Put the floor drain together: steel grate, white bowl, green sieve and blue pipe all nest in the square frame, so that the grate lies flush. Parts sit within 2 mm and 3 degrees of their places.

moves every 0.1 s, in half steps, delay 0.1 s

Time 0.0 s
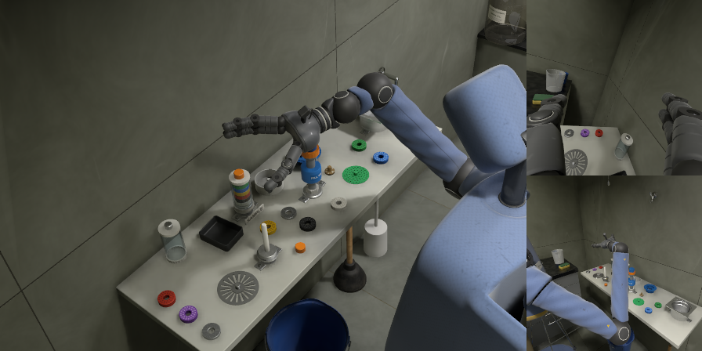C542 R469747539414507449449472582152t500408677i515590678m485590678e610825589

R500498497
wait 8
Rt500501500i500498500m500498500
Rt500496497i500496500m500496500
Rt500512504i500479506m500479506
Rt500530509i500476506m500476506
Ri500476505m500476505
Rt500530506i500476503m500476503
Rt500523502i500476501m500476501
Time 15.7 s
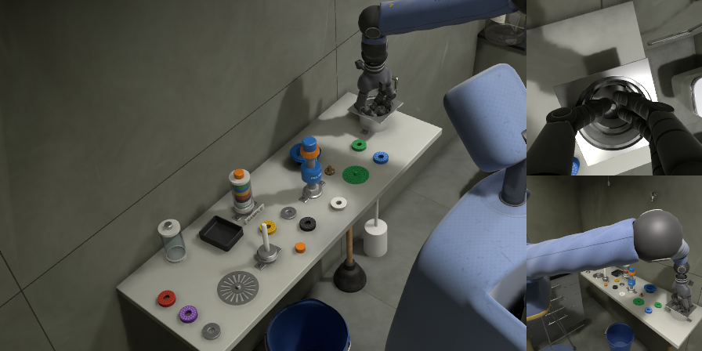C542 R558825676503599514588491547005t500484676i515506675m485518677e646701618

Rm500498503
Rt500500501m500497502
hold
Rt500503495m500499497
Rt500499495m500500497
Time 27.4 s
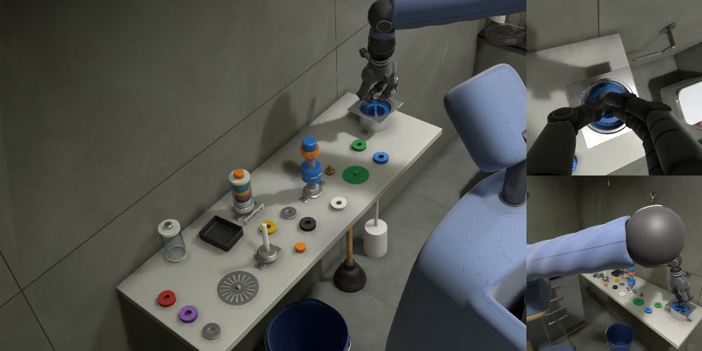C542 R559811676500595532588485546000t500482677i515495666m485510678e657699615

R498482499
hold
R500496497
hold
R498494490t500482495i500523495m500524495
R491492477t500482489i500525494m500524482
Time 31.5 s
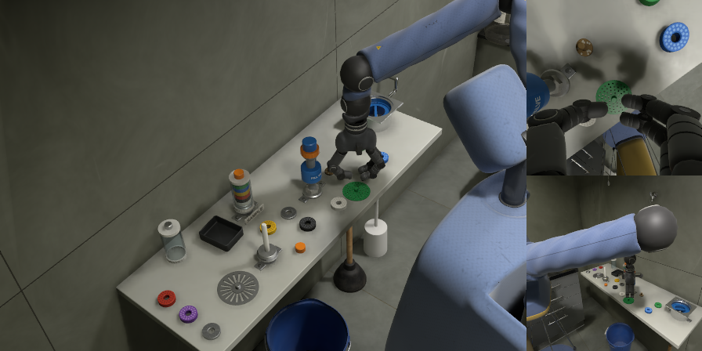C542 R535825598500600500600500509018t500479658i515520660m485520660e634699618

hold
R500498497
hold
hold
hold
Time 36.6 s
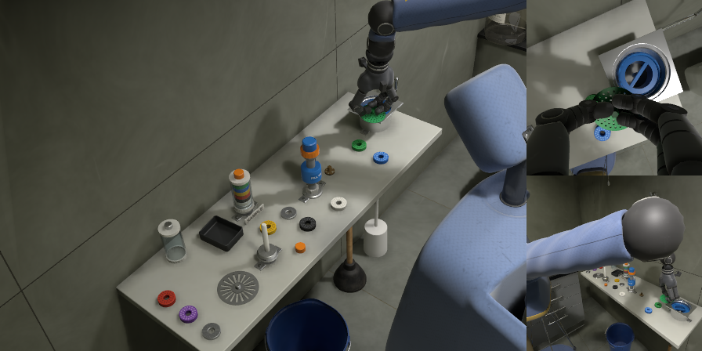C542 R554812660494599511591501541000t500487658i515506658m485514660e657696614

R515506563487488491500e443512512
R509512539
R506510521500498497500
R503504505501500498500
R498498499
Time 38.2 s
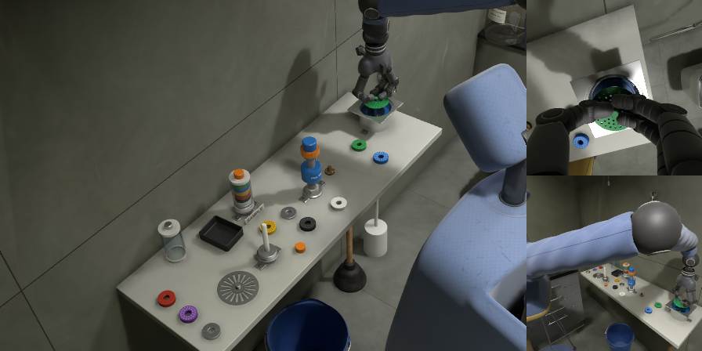C542 R558815676500600501588500548000t500487658i515505658m485514660e645697617

R498518499
R498524499
R498524499
R498522499
R500518497
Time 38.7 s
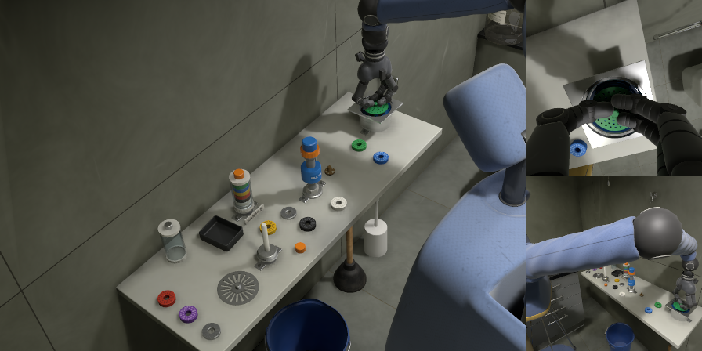C542 R557821676500600500588500548000t500488659i515505658m485514660e644700618

R500512497
R500506497
R500502497
hold
hold
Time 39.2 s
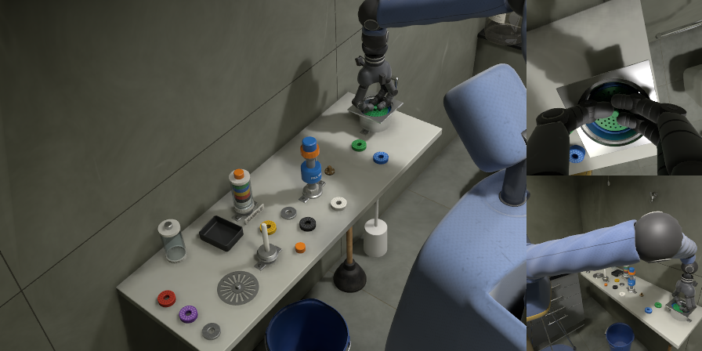C542 R557824676500600501588500548000t500488659i515505658m485514660e644702618

hold
R500494497t500502499m500495498
Rt500501500m500499500
R500492497t500498500i500502500m500502500
R500492497t500497500i500503500m500503500
R500488497t500495500i500505500m500504500
R500484497t500493500i500511501m500507500
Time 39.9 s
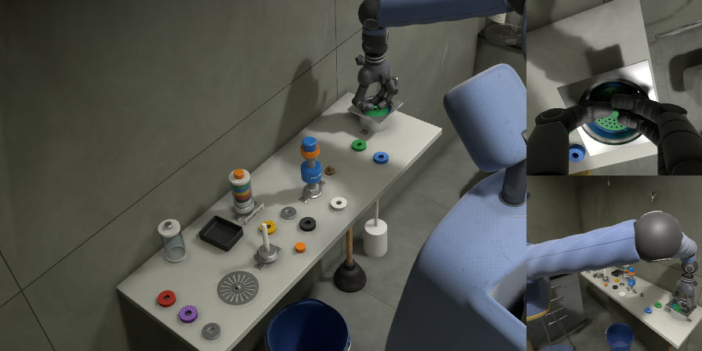C542 R557824676500600501588500548003t500486659i515506658m485516661e644702618

R500476497i500511502m500504500
R500468497i500509502m500501500
R500458497
R500452497
R500456497
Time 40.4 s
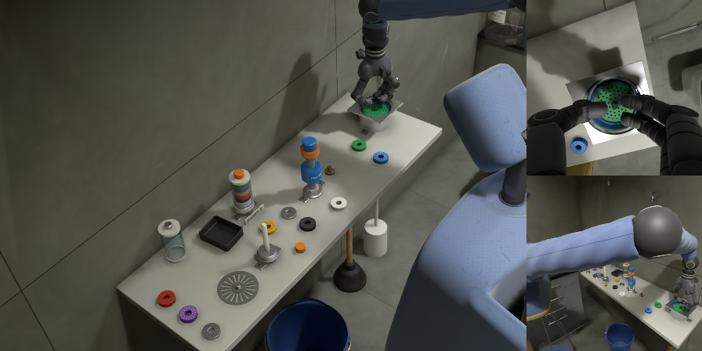C542 R558817676500600501588500548017t500479659i515518659m485520661e645699617

R497470497
R497484497
hold
hold
hold
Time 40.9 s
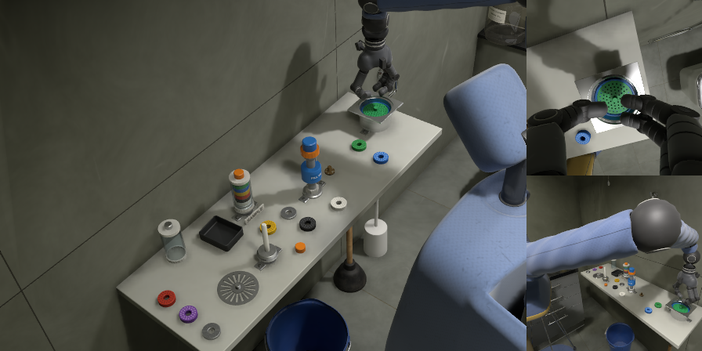C542 R557810676500600501588500548018t500479659i515519660m485520661e645696616

R488490487t500499500i500502501m500501500e490496499
R472482474504498501500e491490498
R451478456512496505500e503492497
R436480440519494508500i500501500e511492496
R422480428526490512500e508492497
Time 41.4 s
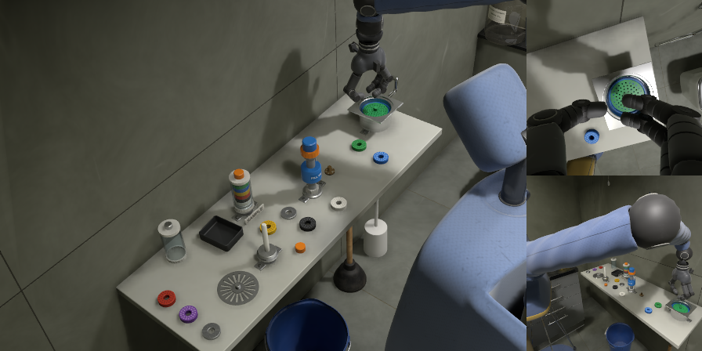C542 R549808670498600506587499549020t500478659i515520660m485521661e645693615

R413480423527486515500e505492497
R411482419524482515500e496496499
R413484420522480514500e484494500
R414486422515480510500e466492500
R413484420508480506500
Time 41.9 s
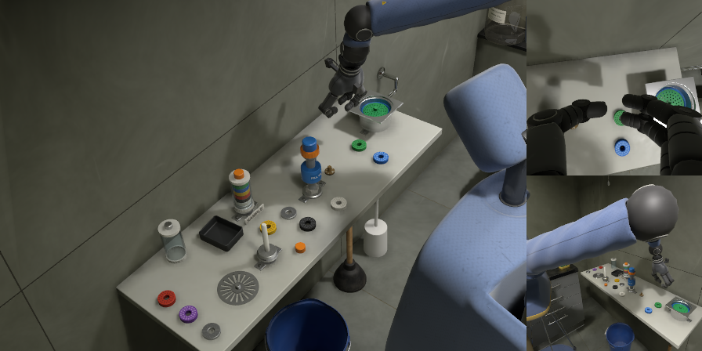C542 R526803650483595528579496562020t500478659i515521660m485521661e644689614

R414484419503480503500
R417484419500482500500
R417484416500482500500e430488496
R417484416500480500500e430486493
R421482414500480500500e434488491
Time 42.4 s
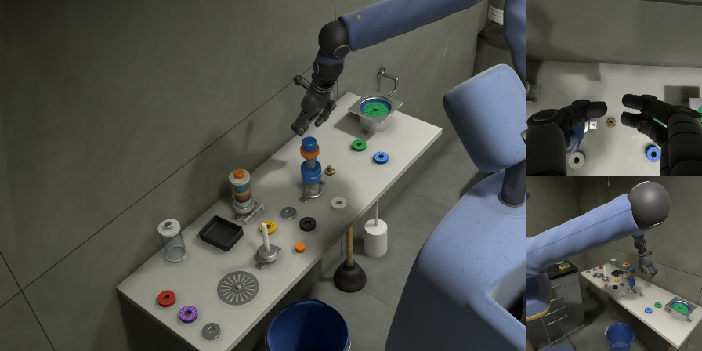C542 R502800628478594527566495575020t500478659i515521660m485521661e626685613

R425482412500480500500e431490488
R428484409500480500500e434490488
R429486405500480500500e432494487
R436492403500482500500e436494485
R440494401500482500500e436494482
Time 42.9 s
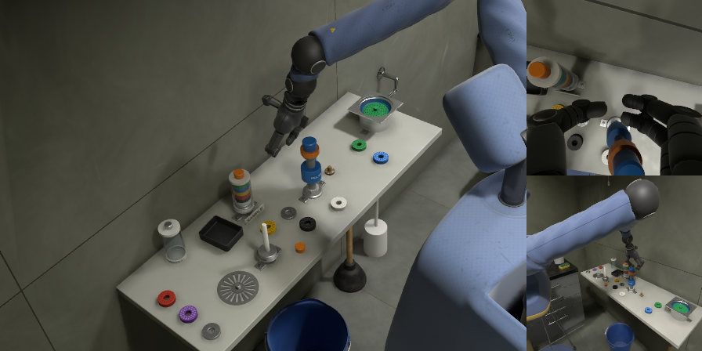C542 R482797604474594523551494586020t500478659i515521660m485521661e606680609

R444496397500480500500e435496481
R446502394498480499500e433504483
R452510393498480499500e435506481
R456516391500480500500e433508480
R462522391500482500500e433512480
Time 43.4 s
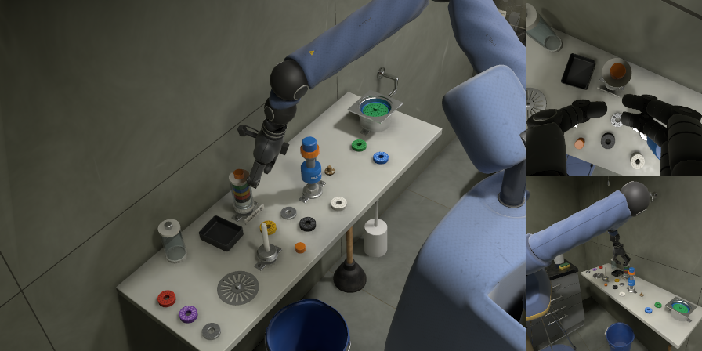C542 R467798575471594517535493594020t500478659i515521660m485521661e586678603

R463528389500482500500e432516478
R465534394498480499500e429524476
R468538396497480495500e425524470
R469540397495480485500
R468542396493480478500
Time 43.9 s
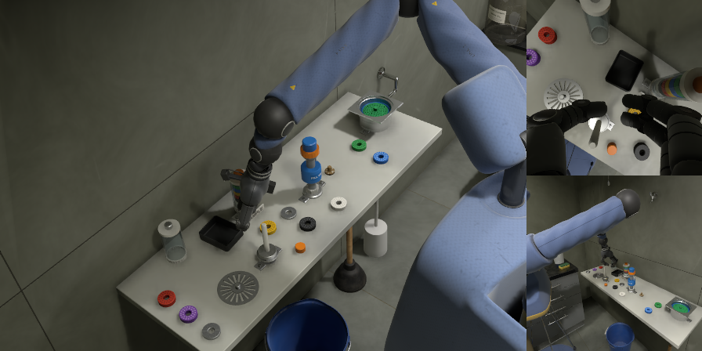C542 R458808546472595511517494598020t500478659i515521660m485521661e566681595

R466546398491482474500
R471548404492486472500
R475546415494488474500
R480542431494492476500
R486532451496496486500
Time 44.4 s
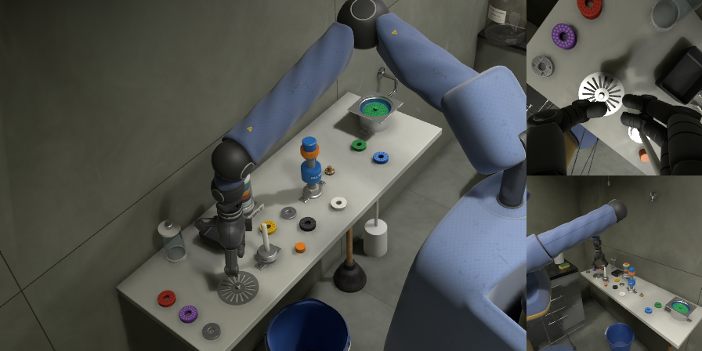C542 R450821521495600502502499600020t500478659i515521660m485521661e539689578

R492524469500498494500
R499514486
R501504496500500500500
hold
hold
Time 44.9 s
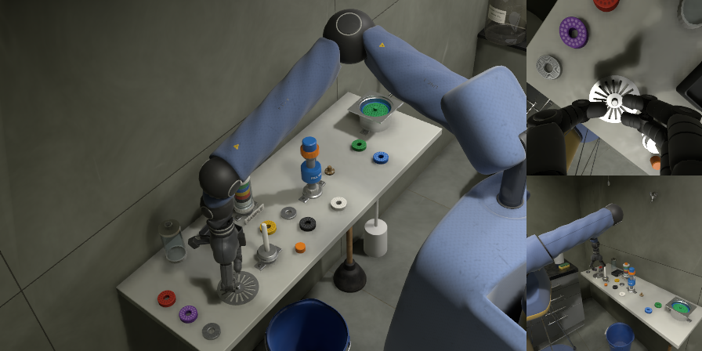C542 R449826515500600500500500600020t500478659i515521660m485521661e530694572

hold
hold
R503498500
hold
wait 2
R501514498
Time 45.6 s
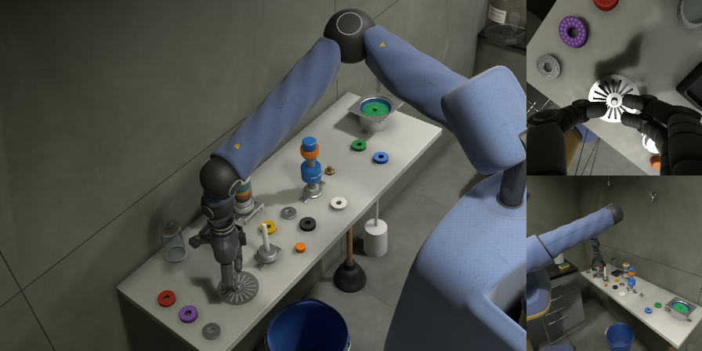C542 R449826516500600500500500600020t500478659i515521660m485521661e531694572

R503532500
R503542500
R501540498
R501530496
R501518496499500502500
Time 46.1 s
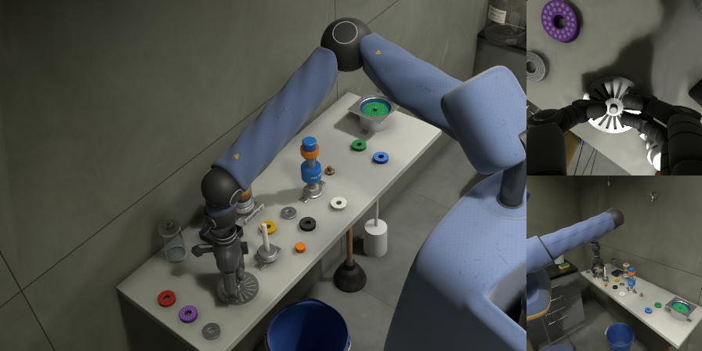C542 R449835516500600500501500600020t500478659i515521660m485521661e529700573

hold
R501500498
R501500498
hold
Rt500505500i500496500m500496500
Ri500495500m500495500
Rt500505500i500495500m500495500
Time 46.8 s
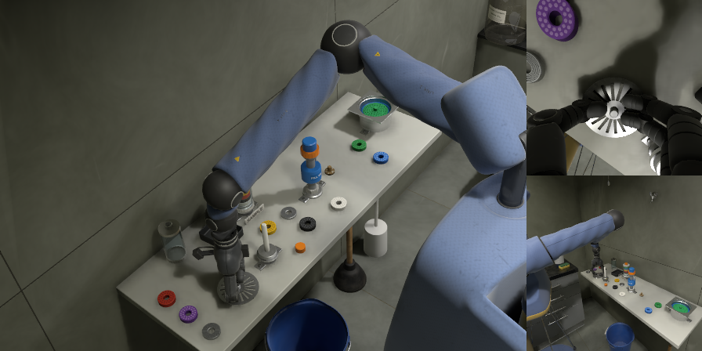C542 R449837516500600500500500600019t500479659i515520660m485520660e529702573

Rt500504500i500495500m500495500
Ri500495500m500495500
Rt500499500i500495500m500495500
Rt500498500i500495500m500501500
Ri500495500m500501500
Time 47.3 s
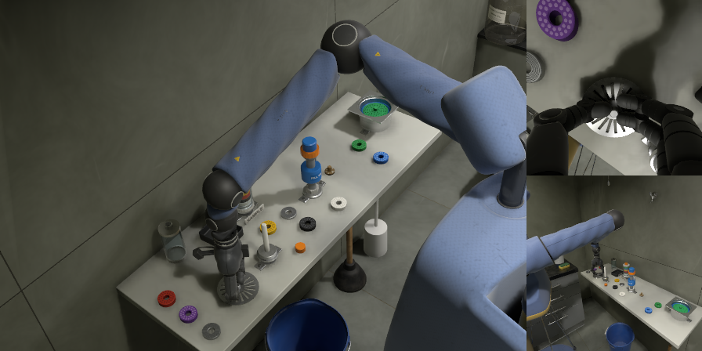C542 R449837516500600500500500600007t500484659i515512660m485514660e529702573

Rt500501499i500500499m500499499
Rt500504498i500499499m500496499
Rt500507497i500498498m500494498
Rt500507497i500496498m500494498
Rt500507497m500493497
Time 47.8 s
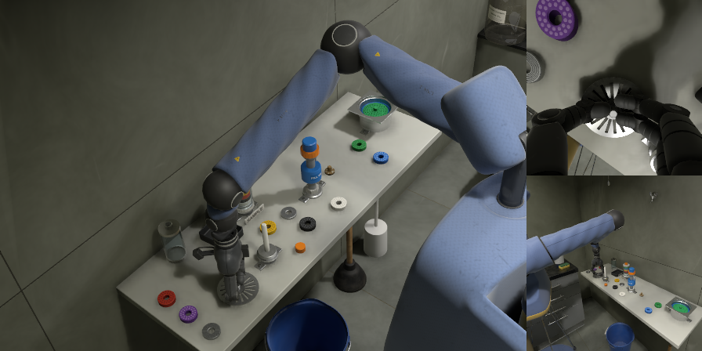C542 R450837516500600500500500600004t500484658i515509659m485513660e529702573

Ri500497499m500492497
Rt500507497
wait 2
R501480498
R501458498500500503500
R503430500502502507500t500507496i500499500m500489495
